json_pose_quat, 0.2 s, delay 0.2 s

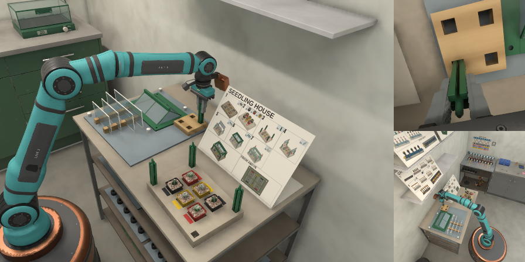R 836 -277 108, 0 0 -100, 10 100 0, 20. Base. Camera -60 -1062 865, 60 54 -60, 69 -72 4
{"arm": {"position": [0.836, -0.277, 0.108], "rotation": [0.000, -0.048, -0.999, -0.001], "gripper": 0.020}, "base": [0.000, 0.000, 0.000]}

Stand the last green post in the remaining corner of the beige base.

{"arm": {"position": [0.822, -0.283, 0.149], "gripper": 0.000}}
